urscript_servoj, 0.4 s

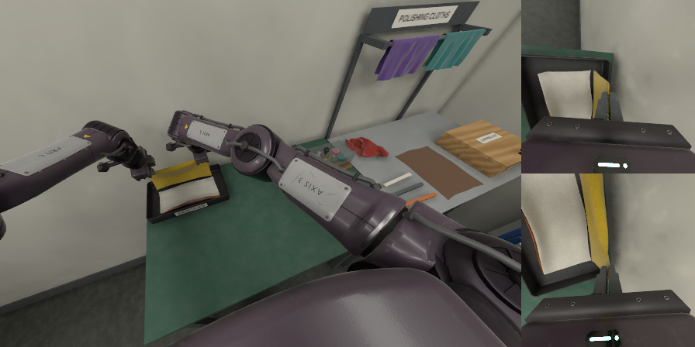R joints 88 -16 -131 20 -53 18 53, 741 -11 142, 42 -1 -91, 91 -1 42, 3. L joints 93 18 -118 49 -50 5 38, 741 195 142, 42 -1 -91, 91 -1 42, 2. Torso joints 796. Base. Camera 131 -29 684, 60 -25 -76, -38 -92 0
servoj([1.5317, -0.2804, -2.2901, 0.3440, -0.9183, 0.3074, 0.9173]) # right
rq_move(248) # right
servoj([1.6264, 0.3087, -2.0651, 0.8562, -0.8693, 0.0932, 0.6597]) # left
rq_move(250) # left
set_torso([0.796])
set_base([0.000, 0.000, 0.0000])

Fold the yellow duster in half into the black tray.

servoj([1.5391, -0.2579, -2.2631, 0.3880, -0.9179, 0.2726, 0.9188]) # right
rq_move(242) # right
servoj([1.6233, 0.3181, -2.0638, 0.8730, -0.8645, 0.0820, 0.6636]) # left
rq_move(246) # left
set_base([0.000, 0.000, -0.0001])
